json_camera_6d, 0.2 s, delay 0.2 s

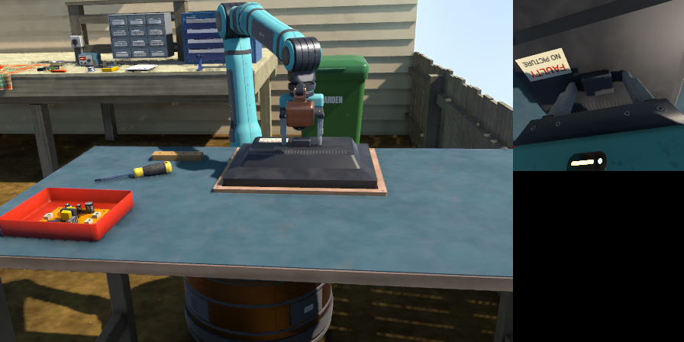R 121 -82 1300, 3 94 34, 99 2 -14, 82. Base. Camera 1296, -4 -94 -33
{"arm": {"position": [0.121, -0.082, 1.300], "rotation": [0.135, -0.338, 0.932, 0.990, 0.015, -0.138], "gripper": 0.082}, "base": [0.000, 0.000, 0.000]}

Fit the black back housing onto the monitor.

{"arm": {"position": [0.119, -0.124, 1.285], "rotation": [0.134, -0.337, 0.932, 0.990, 0.015, -0.137], "gripper": 0.082}, "base": [0.000, 0.000, 0.000]}
